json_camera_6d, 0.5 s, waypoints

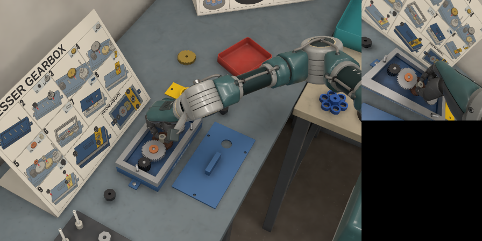R -49 41 1228, 0 61 80, -87 -40 30, 5, tips 15 32 124, 16 60 125, 7 44 68, -10 40 60, -21 39 55. Base. Camera 1043, 0 -61 -79
{"arm": {"position": [-0.049, 0.041, 1.228], "rotation": [-0.499, 0.688, -0.527, -0.867, -0.399, 0.299], "gripper": 0.005, "thumb": [0.015, 0.032, 0.124], "index": [0.016, 0.060, 0.125], "middle": [0.007, 0.044, 0.068], "ring": [-0.010, 0.040, 0.060], "little": [-0.021, 0.039, 0.055]}, "base": [0.000, 0.000, 0.000]}

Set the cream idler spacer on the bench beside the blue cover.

{"arm": {"position": [-0.048, 0.015, 1.193], "rotation": [-0.499, 0.688, -0.527, -0.867, -0.399, 0.299], "gripper": 0.000, "thumb": [0.015, 0.037, 0.123], "index": [0.016, 0.056, 0.124], "middle": [0.006, 0.044, 0.066], "ring": [-0.010, 0.041, 0.059], "little": [-0.021, 0.040, 0.053]}, "base": [0.000, 0.000, 0.000]}
